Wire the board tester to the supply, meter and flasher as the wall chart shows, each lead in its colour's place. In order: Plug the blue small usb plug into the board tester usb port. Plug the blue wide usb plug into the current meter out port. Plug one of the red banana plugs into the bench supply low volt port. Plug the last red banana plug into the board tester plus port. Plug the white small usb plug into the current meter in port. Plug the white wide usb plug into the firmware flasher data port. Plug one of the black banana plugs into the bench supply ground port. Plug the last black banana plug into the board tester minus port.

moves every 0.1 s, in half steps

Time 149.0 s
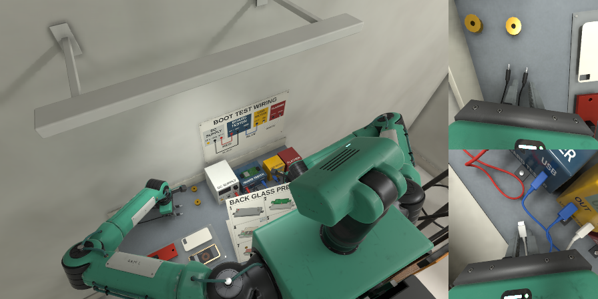C550 R556780405477597504516500599015e651689423 L431775385511599502515501401023e402681303

hold
hold
R501498497
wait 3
L501500497
L503504495
L504506492
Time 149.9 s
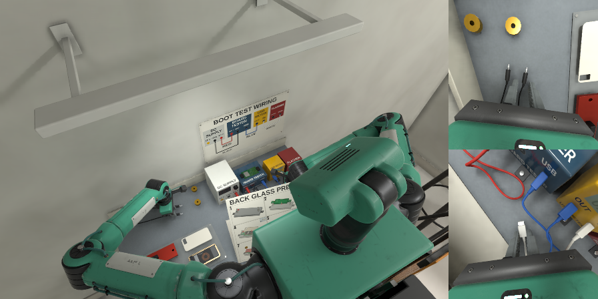C550 R555780405477597504516500599015e651689423 L431776385511599502515501401023e402681303

L504506494
L503504497
L504506499
L504506501
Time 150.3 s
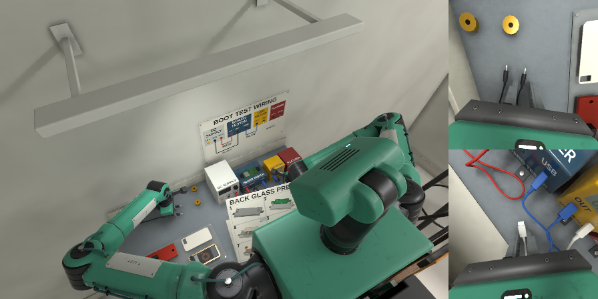C550 R555780405477597504516500599015e651689423 L432778384511599502515501401023e402682303

L504508501
L502508499
L501510497
L501510497
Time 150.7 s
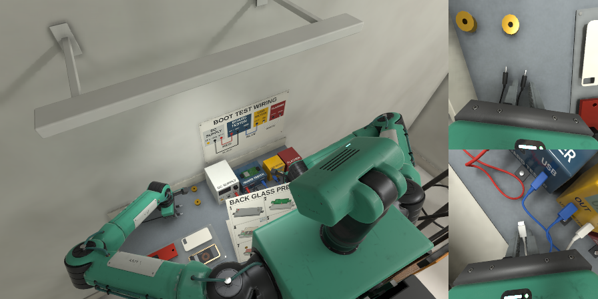C550 R556780405477597504516500599015e651689423 L432780384511599502515501401023e402683303

L499508498
L497506499
L497506497
L499508496
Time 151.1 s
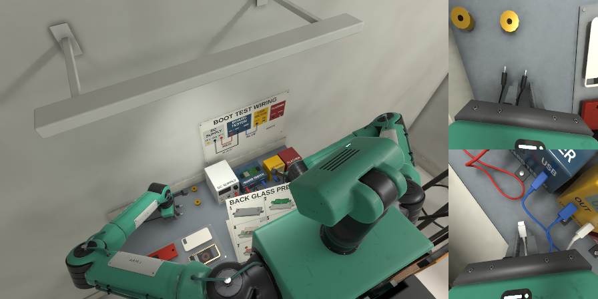C550 R556780405477597504516500599015e651689423 L432782384511599502515501401023e402684304

L502498499
hold
hold
L501498497
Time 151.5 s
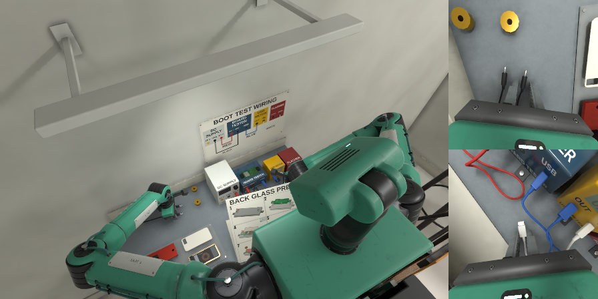C550 R555780405477597504516500599015e651689423 L432782384511599502515500401023e402684304

hold
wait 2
L501496497500500500477
hold
hold
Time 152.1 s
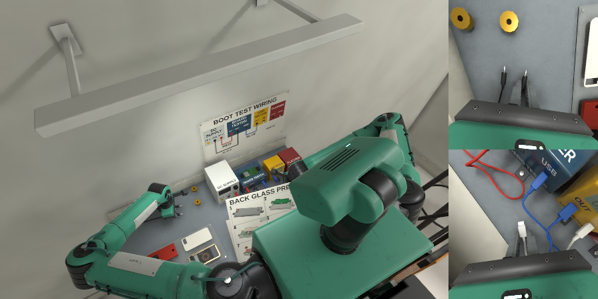C550 R555780405477597504516500599015e651689423 L432781384511599502515500401009e402684303

hold
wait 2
R501478497 L502478499
R502456499 L509456497
R513434508 L538446487
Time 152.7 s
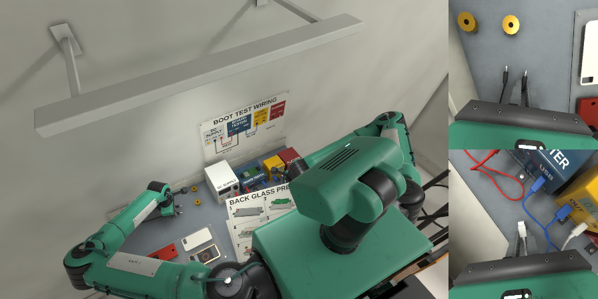C550 R555775405476597504516500599015e653687423 L432777384511599502515501401009e402682302

R529422518 L572452476
R546410531500504500500e564440476 L602454470
R558406541500510500500e574440464 L615458465498496501500
R564426546500524500500e576452457 L604468471493478498500
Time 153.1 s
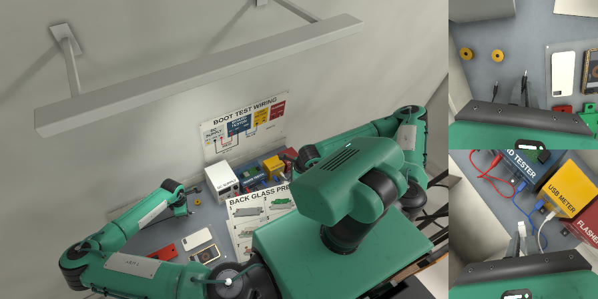C550 R564758412477597505519499598015e666676418 L451768378510599502516501401009e401679302

R563454544500542500500 L586478479488458496500
R556488540500554500500 L568488489485446492500
R548512536499558498500 L560494497484442491500
R541528533499560498500 L551498502486440490500e510510530
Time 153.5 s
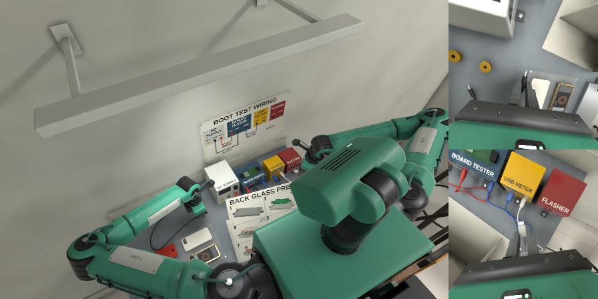C550 R576753420479597512552500585015e677673410 L467764376514599497550490414009e403681309

R536538526502560499500 L547500503485438488500
R538544525502558499500 L542502505487436487500
R536548526502554499500 L541504507490438484500
R533548529500544500500e496512501 L539504510492438484500
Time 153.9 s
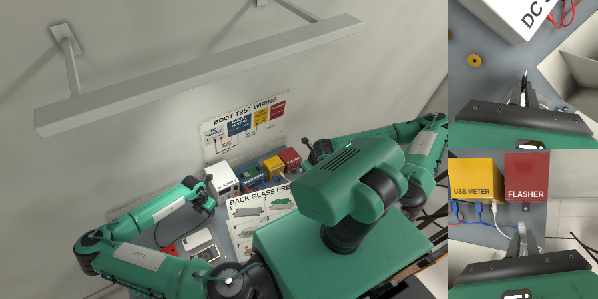C550 R584763427487597520583500556015e679677408 L476765377525597496581477446009e405684312

R525544530500532500500 L538506512492438484500
R510530530502518499500 L537506517494436483500
R499516528 L536510519498436482500
R493506522 L537510521500438481500e504524494
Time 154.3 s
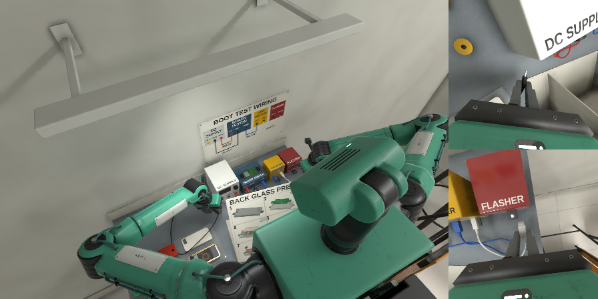C550 R587770433490597522590500543015e677679409 L484767381536593506593465488009e405689310

R492502515 L540510524502440482500e506524500
R494500508 L545512527503442484500
R497498505 L546514531503446484500
R499498503 L542514530504456488500
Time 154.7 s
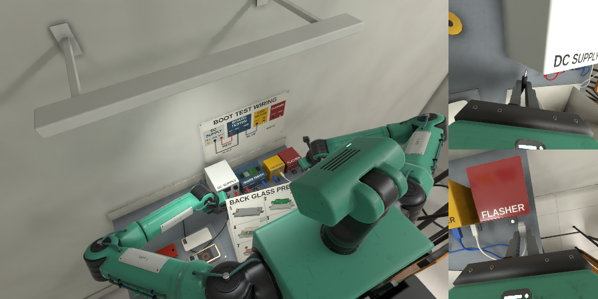C550 R586770436490597522590499543015e676679410 L493770387541588523585454526009e407696311

L535512528504468492500
L522510522503482495500
R499498498 L510506516
L501500510502498499500
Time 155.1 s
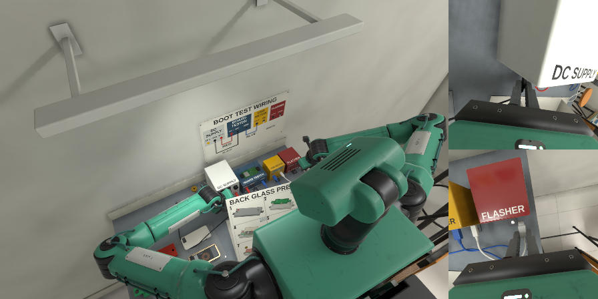C550 R586771436490597522590499543015e675679410 L498772392540586531578450538009e410701314

L502500506
hold
L501500502
hold
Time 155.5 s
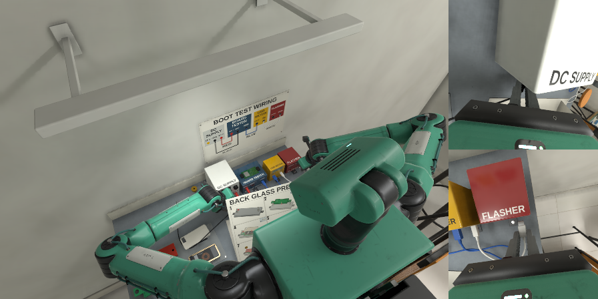C550 R586770436490597522590499543015e675679410 L499773393540586531578450538009e411702314

hold
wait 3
R499500498
R496502499
R494504502498498501500
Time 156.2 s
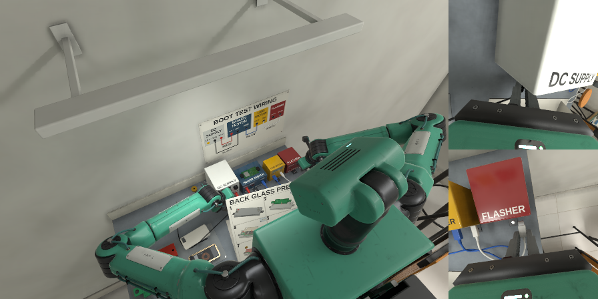C550 R585771436490597522590499543015e675679410 L499773393540586531578450537009e411702314

R494502506
R494498508
R494498508
R494498508
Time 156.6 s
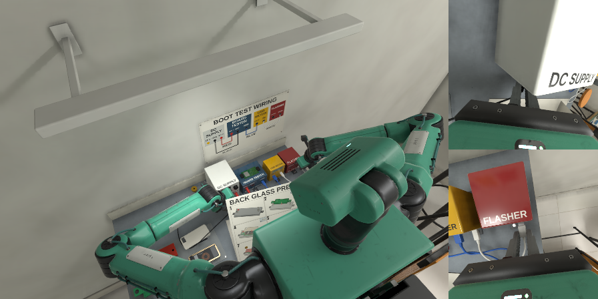C550 R584771438490597521590500544015e674679411 L499773393540586531578450537009e411702314

R495500510
R494500513
R492500515
R491500516
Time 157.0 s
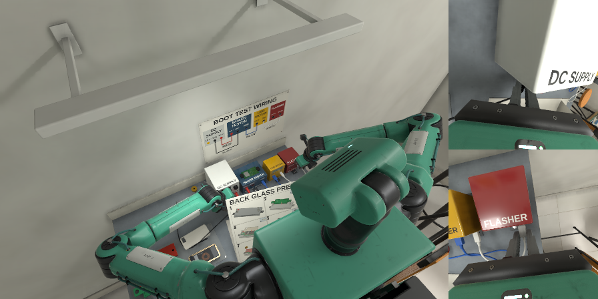C550 R584771439490597520590500544015e673680412 L499773393540586531578450537009e411702315

R489498518
R489498518
R490498520
R500500500500500500500
